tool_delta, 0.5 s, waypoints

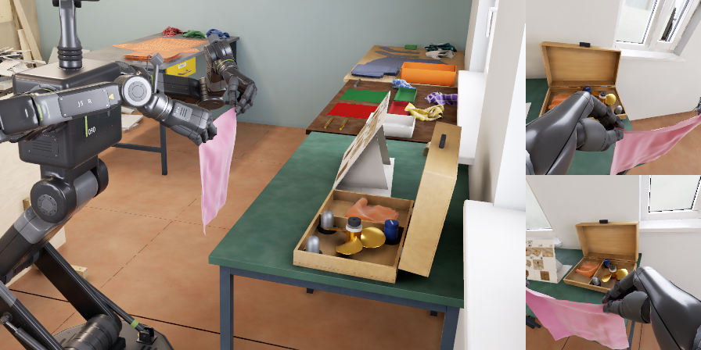R -132 416 1346, 20 71 68, 96 0 -27, 0, tips 19 44 126, 26 54 126, 8 51 126, -10 43 56, -22 42 51. L -65 416 1578, -19 69 -69, -96 0 27, 0, tips 18 -42 125, 25 -53 126, 7 -47 124, -10 -43 56, -22 -42 51. Base. Camera 1556, 1 36 93, 100 -2 0

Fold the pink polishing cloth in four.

R488472545501501499501t499525490i495486494m497489494r500500500l500500500 L462525518501504499501t499478490i496512495m497508495r500500500l501501501 B500500500
